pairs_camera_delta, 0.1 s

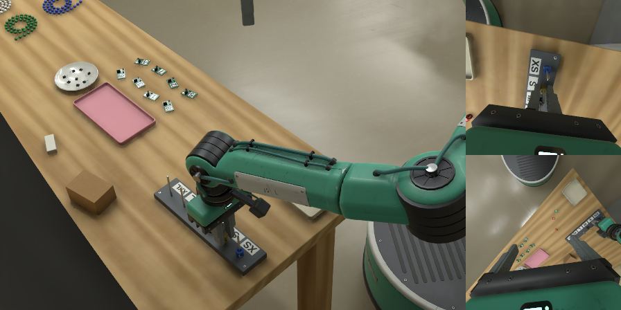R 21 -282 1299, 7 68 73, 9 73 -68, 110. L -16 146 1325, 7 67 74, -74 53 -41, 14. Camera 1104, -7 -68 -73

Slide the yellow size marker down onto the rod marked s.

R: position x=+0 y=+0 z=+0 rotation rx=-0.1 ry=+0.0 rz=+0.0 | L: position x=+1 y=+5 z=+6 rotation rx=-0.1 ry=-0.1 rz=+0.1 grip=-14
